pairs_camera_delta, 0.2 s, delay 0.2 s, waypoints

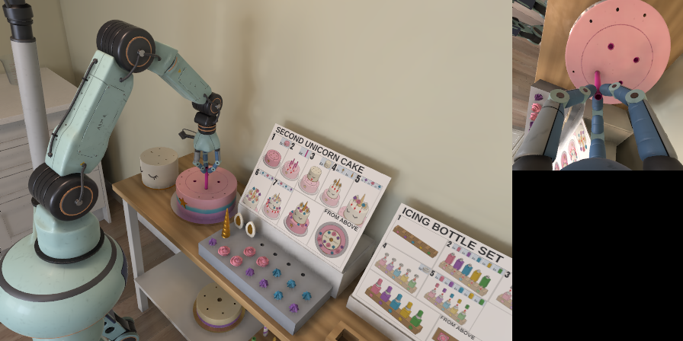R -176 -6 1288, -8 84 54, 72 -32 61, 7, tips 0 -11 146, 11 6 146, -10 6 146. Base. Camera 845, 8 -84 -54

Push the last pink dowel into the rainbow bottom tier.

position x=+0 y=+6 z=+4 rotation rx=+0.2 ry=+0.4 rz=+0.3 grip=-7 thumb thumb_x=+0 thumb_y=+10 thumb_z=-5 index index_x=-14 index_y=-6 index_z=-8 middle middle_x=+13 middle_y=-8 middle_z=-8 | base forward=+0 left=+0 turn_left=+0.0
